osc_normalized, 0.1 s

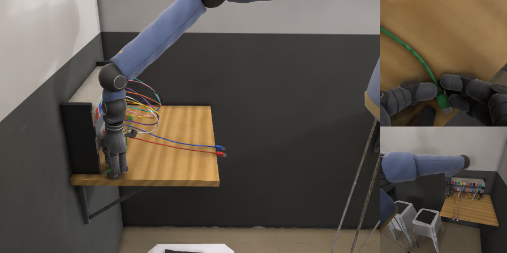R 867 -384 853, 12 -4 -99, -53 85 -10, 9, tips 0 -21 158, 15 5 159, -15 18 160. Base. Camera 593 594 1557, 0 -88 -47, -100 -1 1

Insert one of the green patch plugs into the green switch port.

[0.000, 0.000, 0.000, 0.000, 0.000, 0.000, 1.00, 0.000, 0.000, 0.000, 0.000, 0.000, 0.000, 0.000, 0.009, 0.006, 0.000, 0.000, 0.000]
